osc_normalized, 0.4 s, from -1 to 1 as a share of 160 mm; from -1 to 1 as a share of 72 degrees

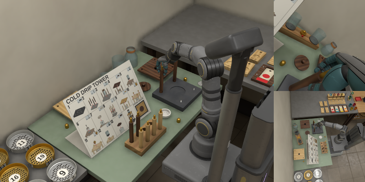R 455 -209 170, -2 0 -100, 96 -28 -2, 26, tips 12 20 105, 19 58 106, 5 58 105. Base. Camera -352 1017 1237, 48 -61 -63, -79 -62 -1

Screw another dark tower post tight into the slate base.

[0.005, -0.001, 0.005, -0.002, -0.006, 0.609, 0.34, 0.000, 0.000, 0.000, 0.000, 0.000, 0.000, 0.000, 0.000, 0.000, 0.000, 0.000, 0.000]
